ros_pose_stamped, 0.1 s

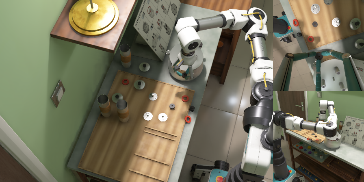R 401 -340 143, 0 0 -100, 62 -78 0, 21, tips 0 -15 199, 15 9 199, -16 9 199. Base. Camera 287 607 1747, 17 -44 -88, -96 -29 -4
pose: {position: {x: 0.4009, y: -0.3396, z: 0.1432}, orientation: {x: -0.944, y: -0.331, z: -0.001, w: 0.001}}
gripper: {position: 0.0210}
thumb: {thumb_x: 0.0000, thumb_y: -0.0152, thumb_z: 0.1988}
index: {index_x: 0.0151, index_y: 0.0090, index_z: 0.1989}
middle: {middle_x: -0.0155, middle_y: 0.0087, middle_z: 0.1993}
base: {forward: 0.0000, left: 0.0000, turn_left: 0.000}

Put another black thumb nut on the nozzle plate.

pose: {position: {x: 0.3862, y: -0.3630, z: 0.1738}, orientation: {x: -0.800, y: -0.599, z: 0.002, w: -0.001}}
gripper: {position: 0.0065}
thumb: {thumb_x: 0.0000, thumb_y: -0.0050, thumb_z: 0.1957}
index: {index_x: 0.0016, index_y: 0.0026, index_z: 0.1940}
middle: {middle_x: -0.0009, middle_y: 0.0000, middle_z: 0.1938}
base: {forward: 0.0000, left: 0.0001, turn_left: 0.000}
